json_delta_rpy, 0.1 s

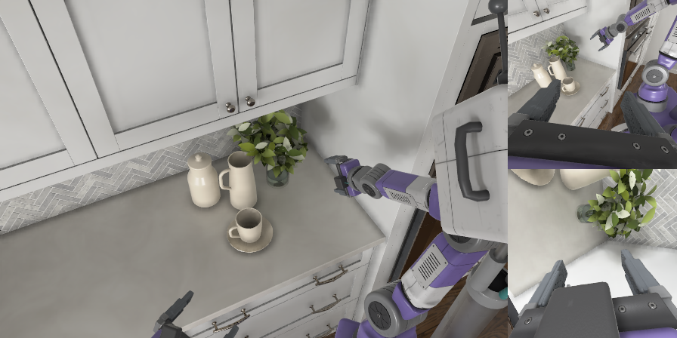R 263 -525 328, 56 -53 -64, 49 -42 77, 87. L 378 85 537, -13 -92 -36, -94 23 -25, 94. Camera 151 367 1304, 26 -63 -73, -94 -35 -4

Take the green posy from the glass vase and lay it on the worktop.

{"right": {"position": {"x": 7.3, "y": -7.0, "z": -7.9}, "rotation": {"roll": 1.5, "pitch": -2.7, "yaw": -2.1}, "grip": 0.89}}
